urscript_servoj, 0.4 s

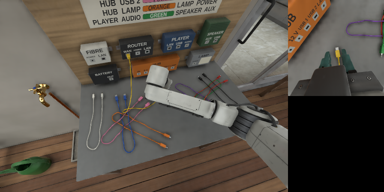R joints 46 50 -98 99 16 -96 99, 890 -35 80, 39 -38 -84, -70 -71 0, 33. Torso joints 501. Base. Head -14 57. Camera 510 178 609, 53 -13 -84, -24 -97 0
servoj([0.8064, 0.8652, -1.7070, 1.7327, 0.2852, -1.6698, 1.7237])
rq_move(166)
set_torso([0.501])
set_base([0.000, 0.000, 0.0000])
set_head([-0.2437, 0.9953])

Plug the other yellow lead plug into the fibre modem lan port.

servoj([0.8033, 0.8412, -1.7213, 1.6847, 0.2609, -1.6306, 1.7324])
rq_move(174)
set_base([0.000, 0.000, -0.0001])
